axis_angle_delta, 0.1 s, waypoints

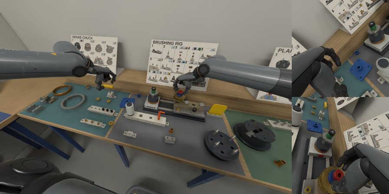R 635 -61 1030, 0 -1 -100, 53 85 -1, 35, tips 17 21 124, 26 72 124, 6 73 124, -13 40 67. L 499 339 1088, 0 1 -100, -98 18 0, 29, tips 17 -15 108, 27 -77 109, 6 -44 75, -13 -40 67. Base. Head 15 42. Camera 130 22 1400, 72 19 -67, 26 -97 0

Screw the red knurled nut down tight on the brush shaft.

right position: 0.1 -0.1 0.0; rotation: 0.01 0.03 1.00 24.0; gripper: 3.2; thumb: 0.0 0.3 0.0; index: 0.0 -0.2 0.0; middle: 0.0 -0.2 0.0; ring: 0.0 0.0 0.0
left position: 0.0 -0.1 0.1; rotation: 0.87 0.49 0.05 0.1; gripper: 3.0; thumb: 0.0 0.0 0.0; index: 0.0 0.0 0.0; middle: 0.0 0.0 0.0; ring: 0.0 0.0 0.0
base: 0.0 0.0 0.0
head: 0.2 0.0
